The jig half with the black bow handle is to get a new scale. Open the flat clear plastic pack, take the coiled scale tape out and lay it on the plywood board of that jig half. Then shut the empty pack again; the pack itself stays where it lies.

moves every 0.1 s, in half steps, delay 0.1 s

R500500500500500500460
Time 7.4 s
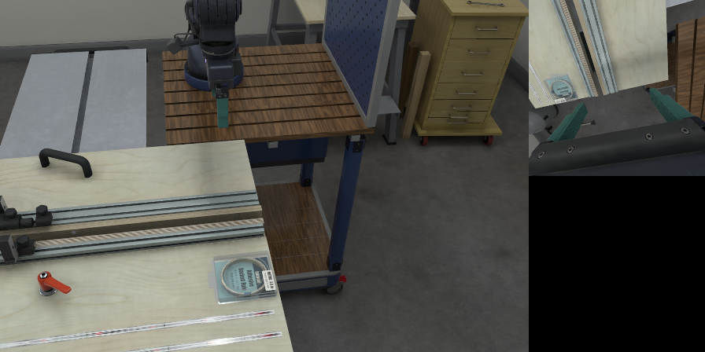C541 R480656484500600500484500599110e468549599

R499504494500500500460
R499512485500500500460
R496526467
R496540446500500500460
R493560419
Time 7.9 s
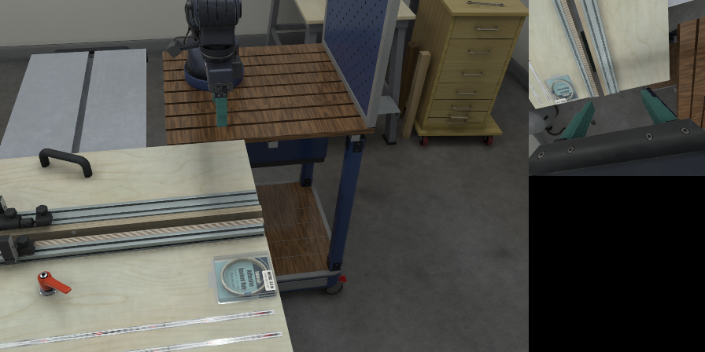C541 R479659481500600500484500599066e468551594

R494580395
R491592376
R491600368
R489602364
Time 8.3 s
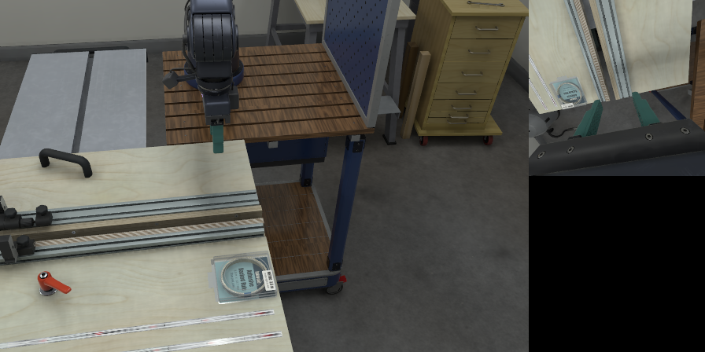C541 R478673461500600500484500599053e468561574

R490606362
R491604364
R490602370
R491596378
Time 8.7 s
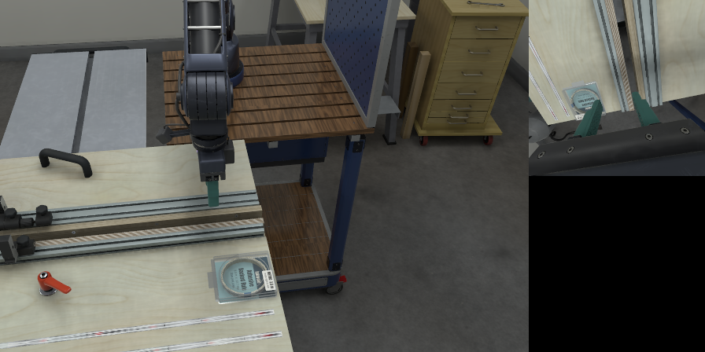C541 R477690439500600501484499599053e468578552

R491590388
R492580403
R495566422
R496548444
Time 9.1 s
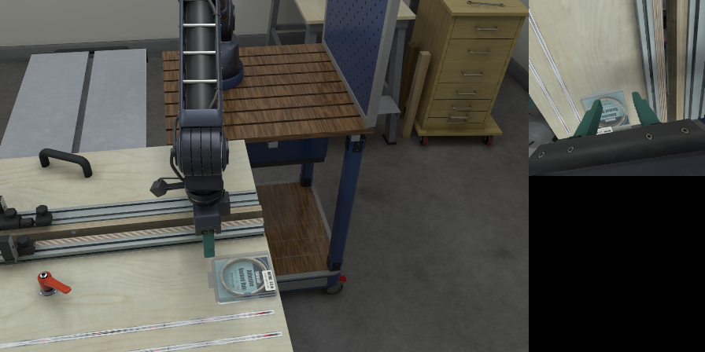C541 R475702424500600501484499599053e468594537

R499532463
R498518479
R498510489
hold
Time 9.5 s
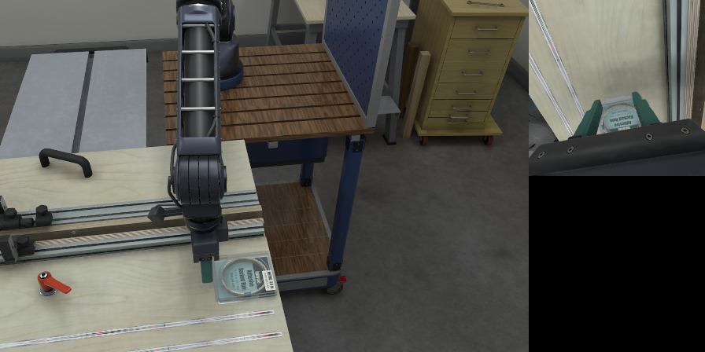C541 R475708418500600500484500599053e468600533

R500500498
hold
hold
R500510498
R500522498
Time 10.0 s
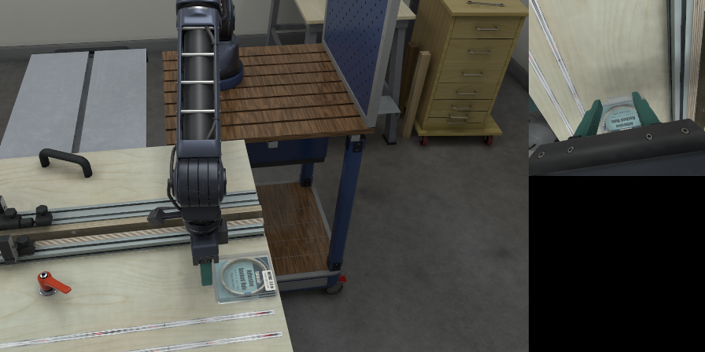C541 R475708418500600500484500599053e468600533

R500534498
R500538498
R500536500
R500530500
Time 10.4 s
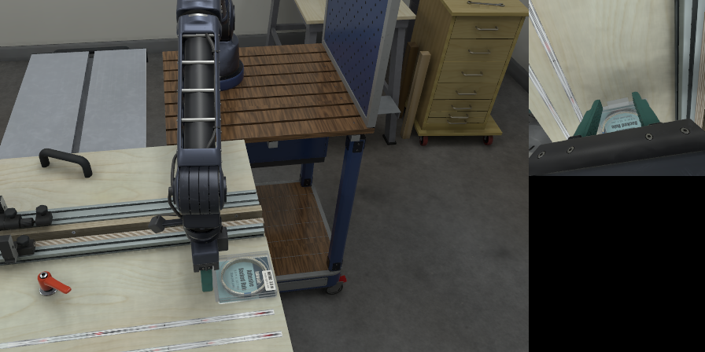C541 R475714417500600500484500599053e468603531

R500520500
R500514500
hold
hold
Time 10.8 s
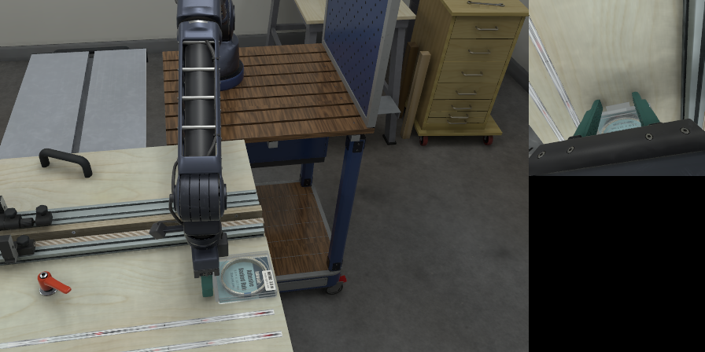C541 R475717417500600500484500599053e468604530

hold
R500500500500500500484
hold
hold
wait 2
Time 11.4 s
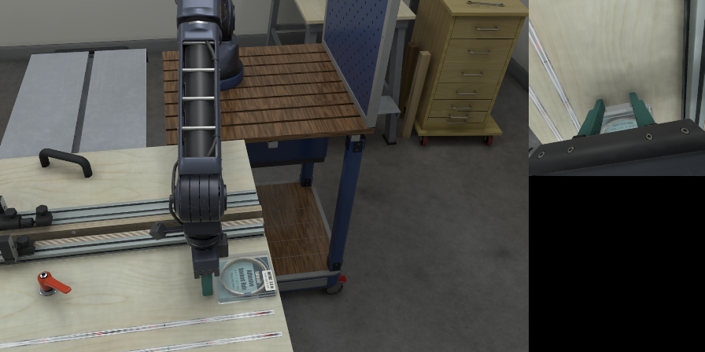C541 R475717417500600500484500599039e468604530

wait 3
R500490500499500508500
R500476500497500518500
R504458501496500532497
R506444501494500544500
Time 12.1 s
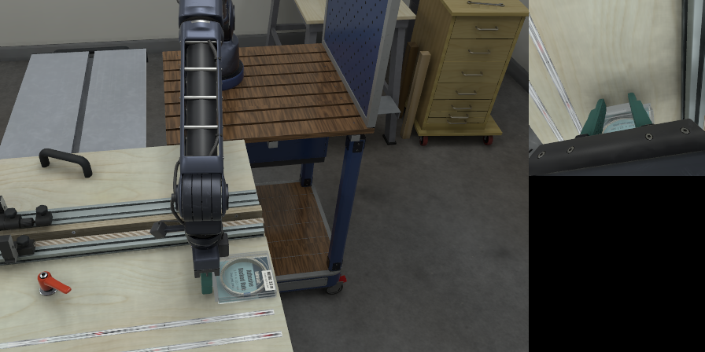C541 R475715417495600499484500599039e473603532

R512432502491500555500
R518424501490500563500
R526422503489500569500
R534422504489500571500
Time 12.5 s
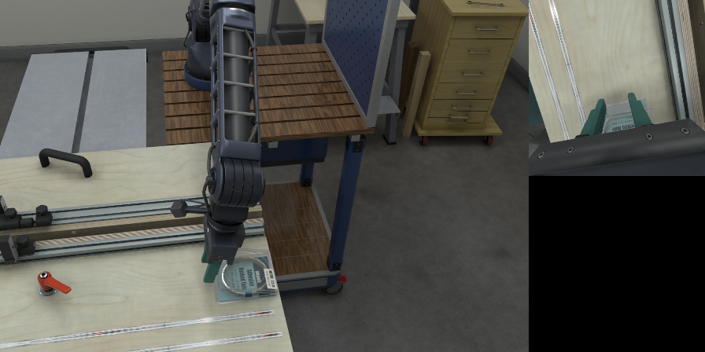C541 R477705418466594495484500599039e491600536

R542426506489500571500
R548430507489500571500
R553436508489500571500
R559440509489500571500
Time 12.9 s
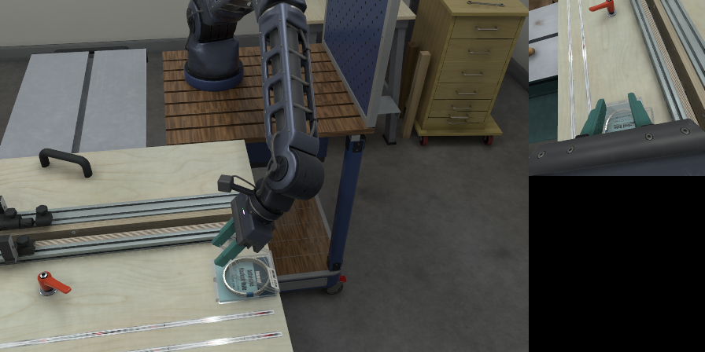C541 R483693419433574490484500599039e513604541

R565448510489500571500
R571454511489500571500
R575462512488500573500
R577470513489500571500
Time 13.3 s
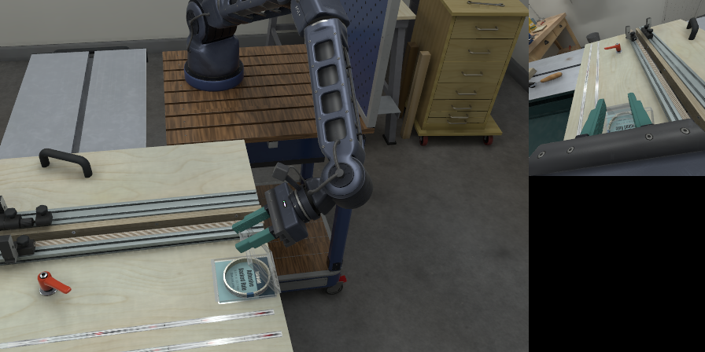C541 R493685420410542486484500599039e532616544

R573478512490500565500
R567488511491500557500
R551494508494500544500
R538500505496500532514
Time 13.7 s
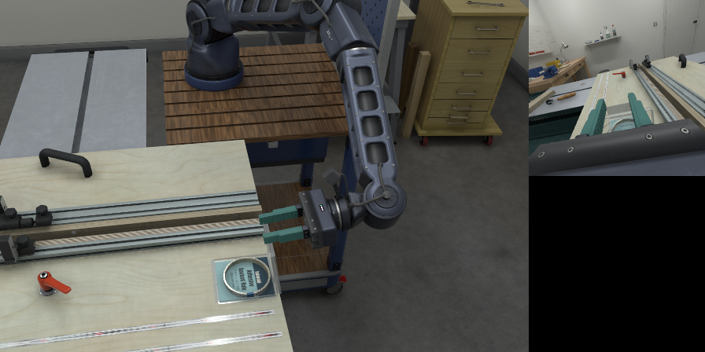C541 R504681422402508484484500599039e545631546

R520502504497500518500
hold
hold
hold
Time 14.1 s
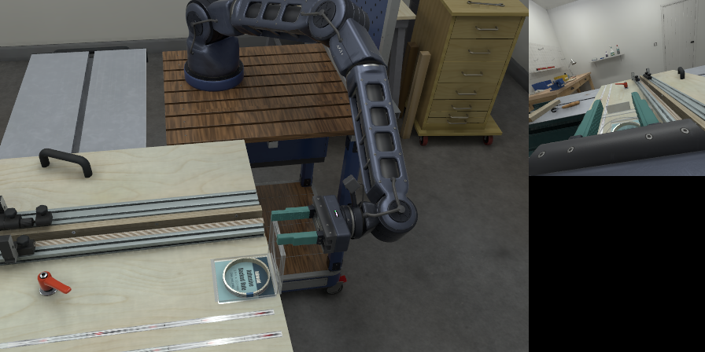C541 R508681423401497484484500599053e548636546

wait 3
R498498500
hold
hold
R498492500502498498500
R498484500505496495500
R492474499511492486500
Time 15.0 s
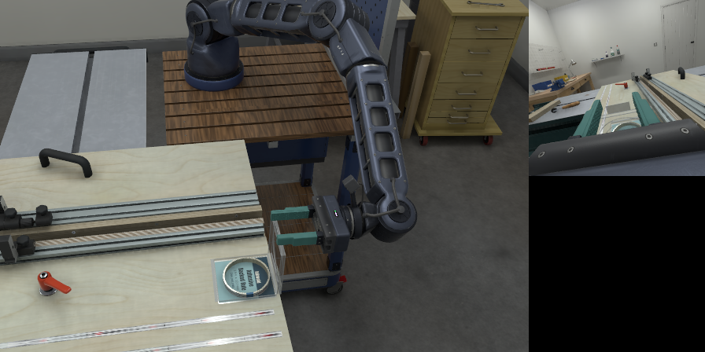C541 R508681423401497484484500599053e548634547

R486472497517488475500e464412516
R472476495526482460500e436374516
R463482493532478449500e411354518
R454494493538474440500
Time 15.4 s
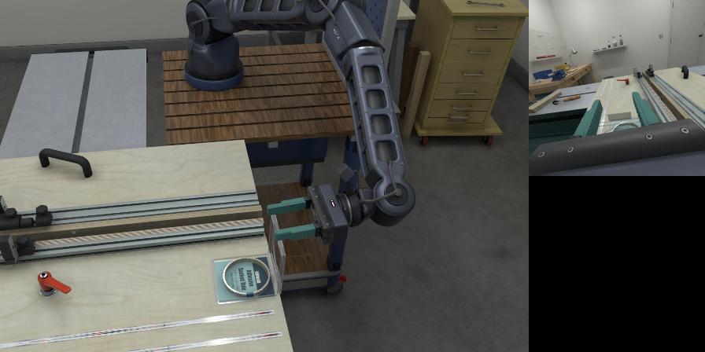C541 R505677422403513478476493597053e540617549

R450504495541470435500
R449512499543470433500
R449520500544468431461
R448532504543470433500
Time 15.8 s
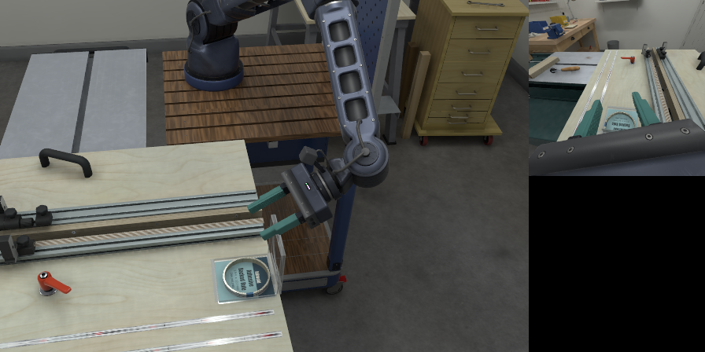C541 R497678421419551471457483589053e520596551

R446544508541470433500
R444558514541470435500
R444568518541470435500
R454580520541470435500
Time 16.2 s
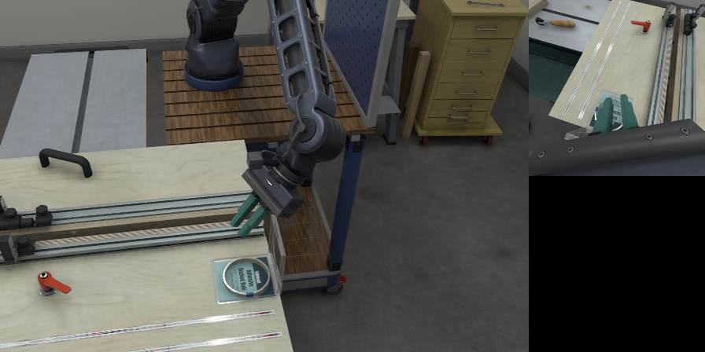C541 R488685422449582476437483575014e495586549

R464588520541470435500
R483594517538472440500
R495594513534476448500
R506576509526482460500
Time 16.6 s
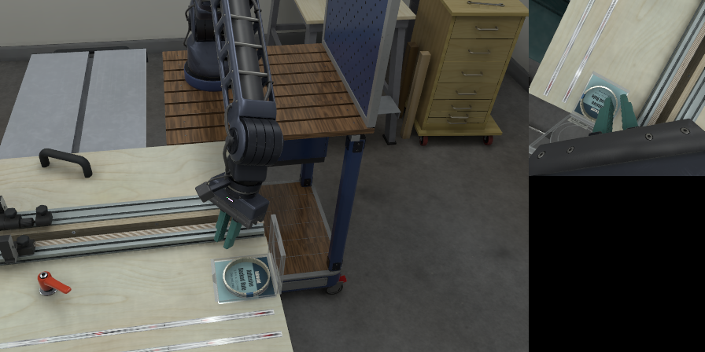C541 R483699426483598490421492561014e472589542

R507556505518488471500
R505532505
R504518503506496491500
R502510500
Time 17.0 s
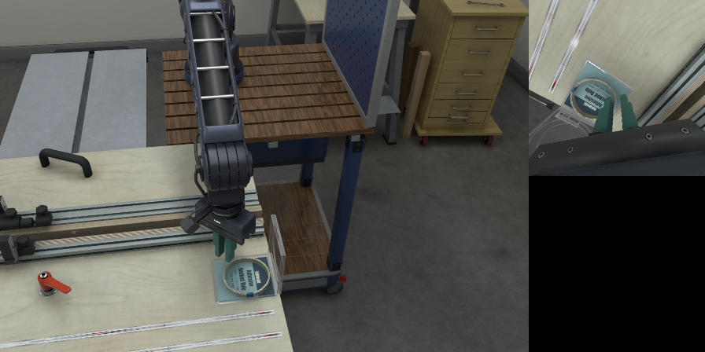C541 R484708426499600499416500555014e464594538

R500506500502500498500
hold
hold
hold
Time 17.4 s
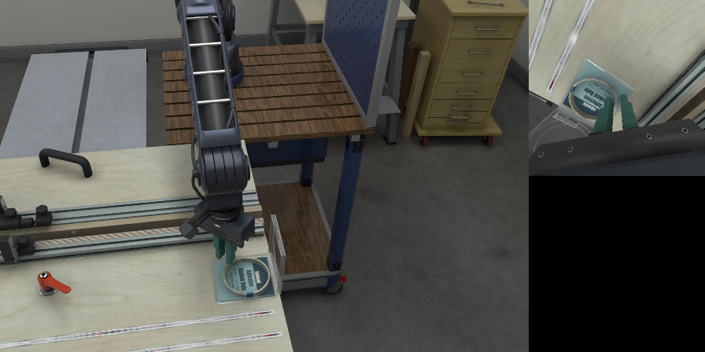C541 R484709427500600500416500554014e464594537

R502510498500498500500
R505520497500496500500
R507532497500494500500
R507536497
R504534499
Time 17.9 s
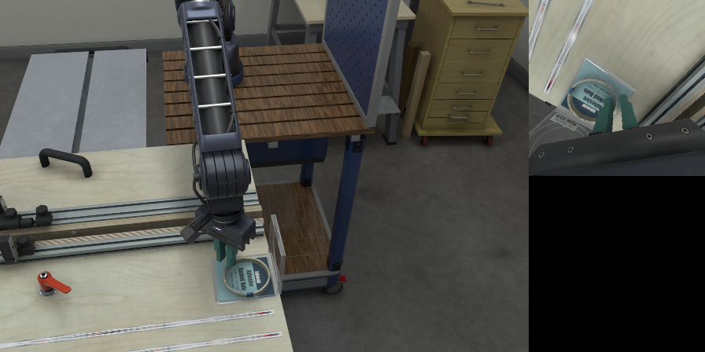C541 R485712426500600500415500553014e464597536

R502528498
R500520500
R500514500
hold
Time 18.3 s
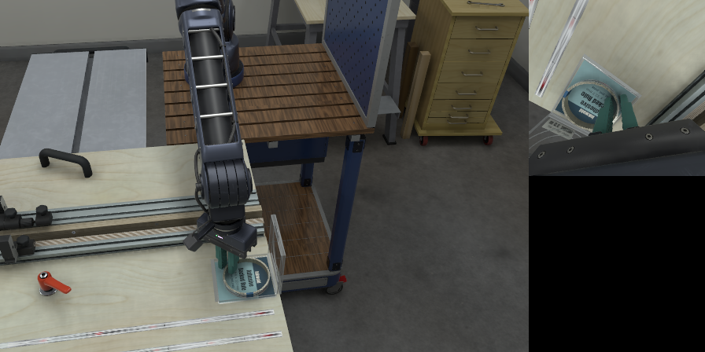C541 R485716426500600500415500552014e464598534

hold
hold
R500500500500500500486
hold
hold
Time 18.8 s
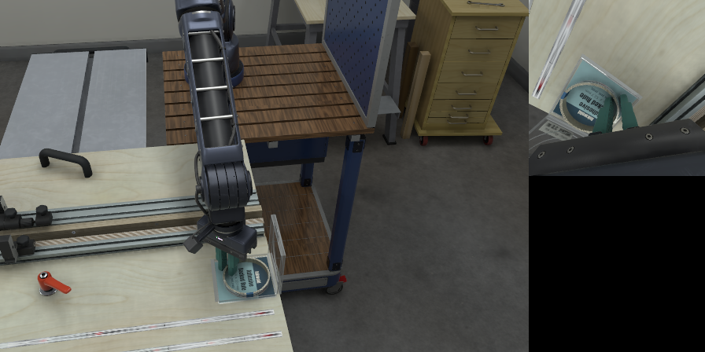C541 R485717426500600500415500552014e464599534

hold
hold
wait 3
R498492500
R498484500
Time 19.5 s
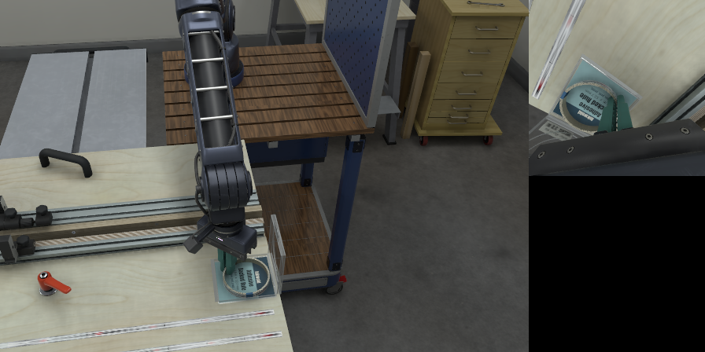C541 R485717426500600500415500552004e464599534

R495468503
R494456509
R490446529
R486444552
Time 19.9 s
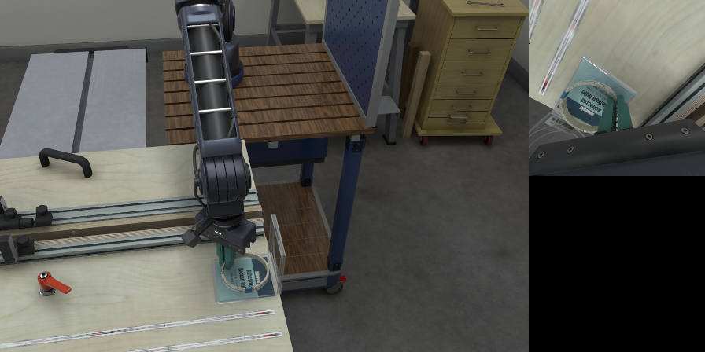C541 R484711427500600500415500552004e464595537

R482450586
R477462612
R473476633
R468486645
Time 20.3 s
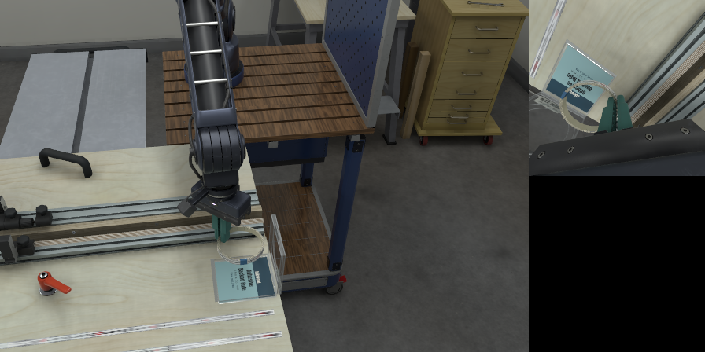C541 R481704443500600500415500552004e461581549

R465496654
R463500660
R463504664
R461504664
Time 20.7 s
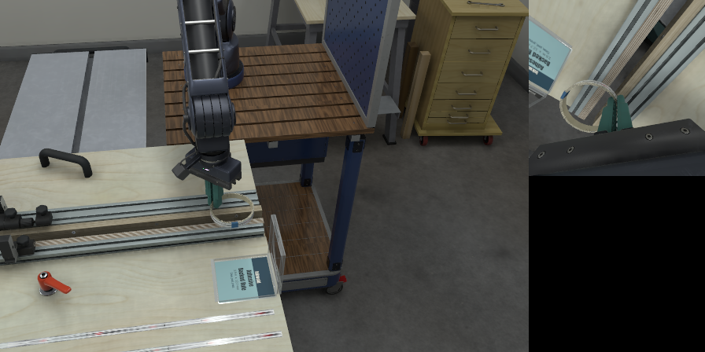C541 R475704468500600500415500552004e458567565

R464508658
R463514650
R468524638
R470532625
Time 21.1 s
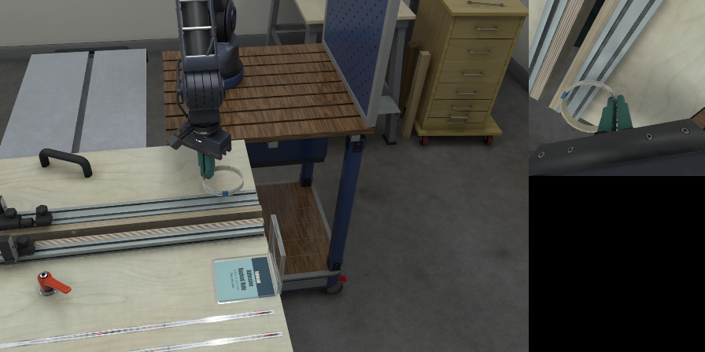C541 R469706493500600500415500552004e456558580

R476542603
R482546584
R487546557
R491538537
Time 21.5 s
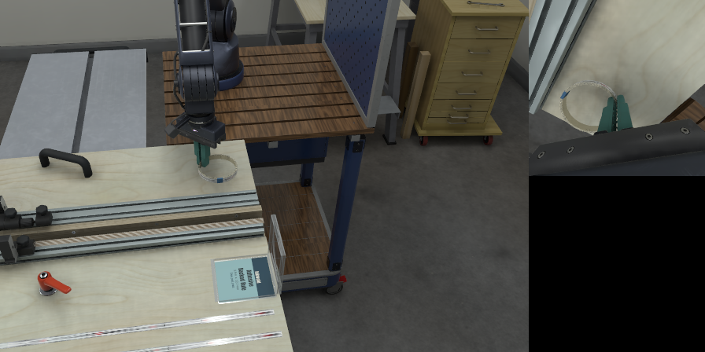C541 R466713508500600500415500552004e456556584

R495528517
R499518508
hold
R500504500
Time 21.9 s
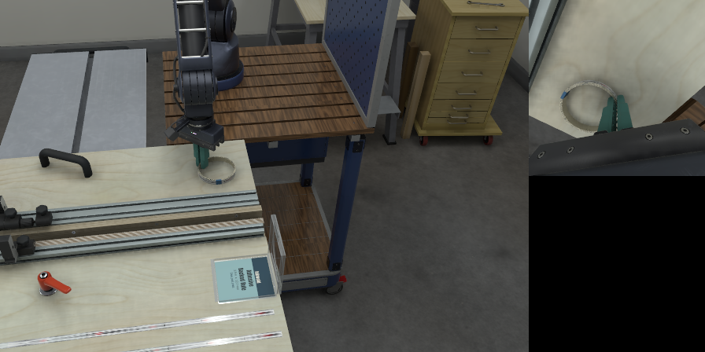C541 R465717510500600500415500552004e455557583

hold
hold
R500500500500500500514
hold
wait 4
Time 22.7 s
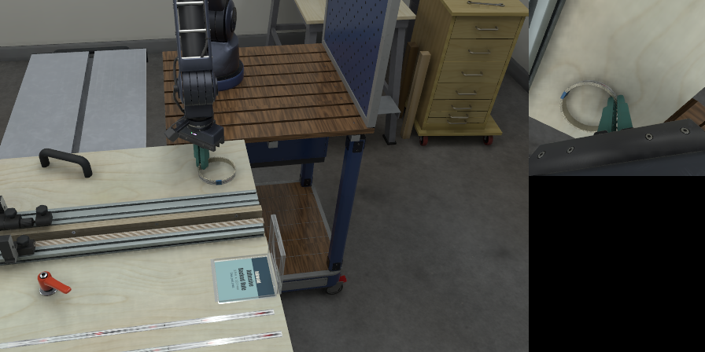C541 R465717510500600500415500552005e455557583

hold
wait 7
R502492500
R502484498
R506466491497502504500
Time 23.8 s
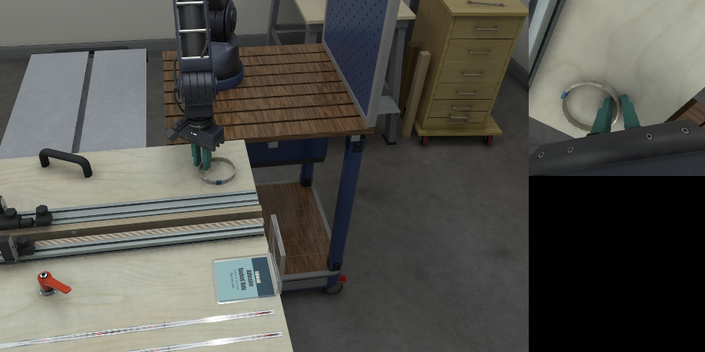C541 R465717510500600500415500552018e455556583

R514454480494504509535
R530442461486510520500e543484531
R544436439480514531500e551488522
R560440420474520542500e555498502
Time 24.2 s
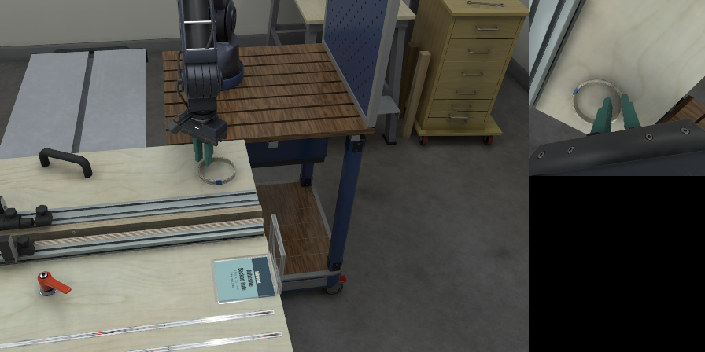C541 R468710507494600496416497555018e461554588

R567444407469522547500e553510479
R576446398466526552500e551524455
R580444389461528558500e559536434
R588444382458530561500e583550418
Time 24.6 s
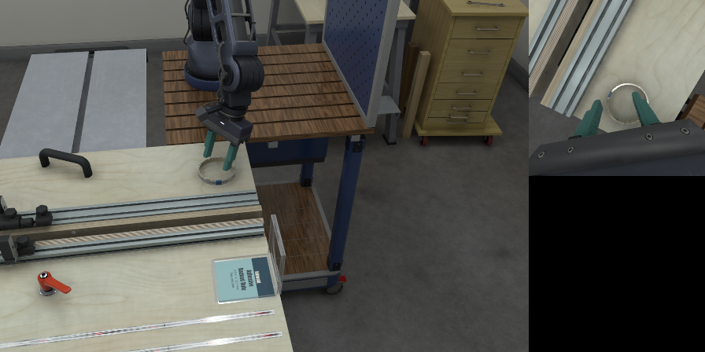C541 R479701492467593483426486566053e469557582

R590446381455530563500
R591452383455530563500
R593456385455530563500
R593460385457530563500
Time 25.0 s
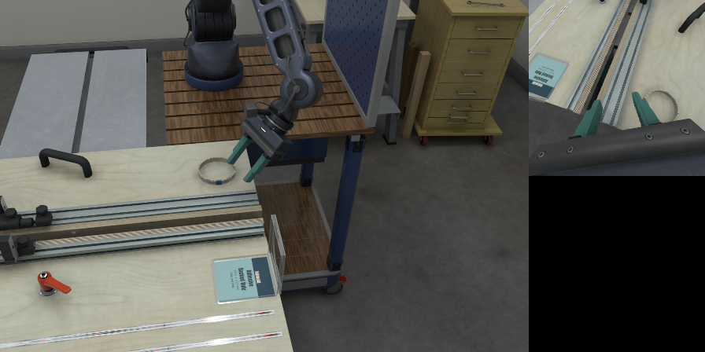C541 R495691471431567471447481583053e487568567

R593462387457530563500
R589466387460528562500
R581470387462526560500
R565476382465524554500
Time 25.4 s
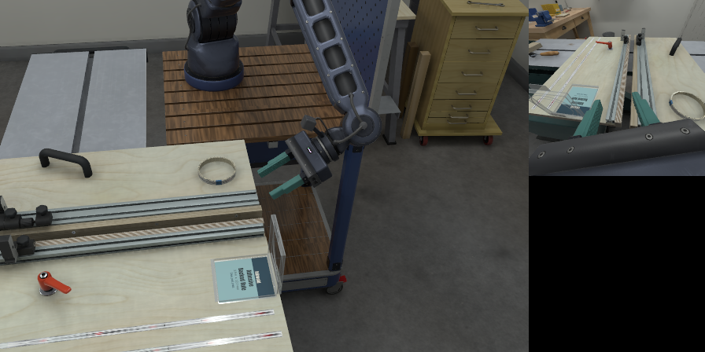C541 R508686454412538472465486593053e510589552

R548484377468522549500e608668425
R531488380474520542500e586666431
R519492388477516534500
R509494410485512528500
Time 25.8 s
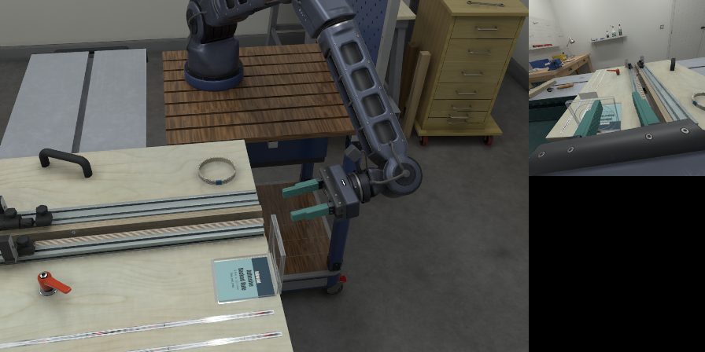C541 R516683435402509480480495598053e525615541

R504498436488508518500
R499500461494504511500
R498500477497502506500
hold
